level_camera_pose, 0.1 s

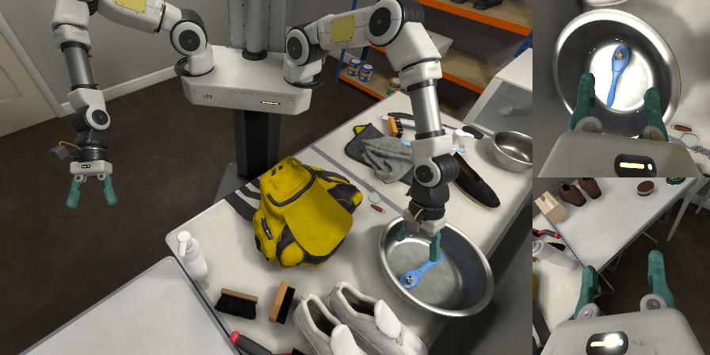R -390 526 370, 10 53 -84, -99 0 -12, 72. L 367 586 297, 6 91 -41, -51 38 77, 69. Camera 703, 2 76 65, 100 -2 0
R403632342510553416401500488072 L592646324506591459449538577069

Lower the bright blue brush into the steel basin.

R403631342510553416401500488072 L589635329506591460449537578072
